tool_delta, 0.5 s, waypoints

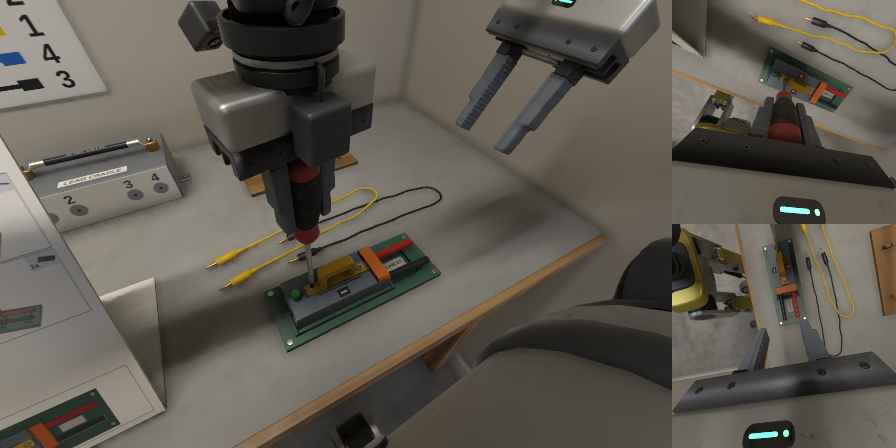R 160 152 279, -42 88 -21, -45 0 89, 44. L -30 187 193, 0 100 0, 79 0 62, 29. Base. Head -30 47. Camera 374, 0 73 68, 100 0 0

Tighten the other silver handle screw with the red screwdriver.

R500500500 L501499502499500587471 B500500500 E500500
